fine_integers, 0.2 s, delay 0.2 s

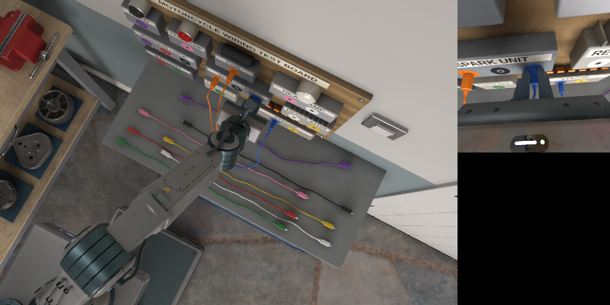R 696 -179 237, 74 -1 -67, -2 -100 0, 12. Base. Camera 399 -256 1335, 14 7 -99, 45 -89 0
69577,-17875,23702,28667,-293,12721,1224,0,0,0

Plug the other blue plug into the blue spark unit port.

70843,-17721,23637,28550,-233,12884,20,36,0,5
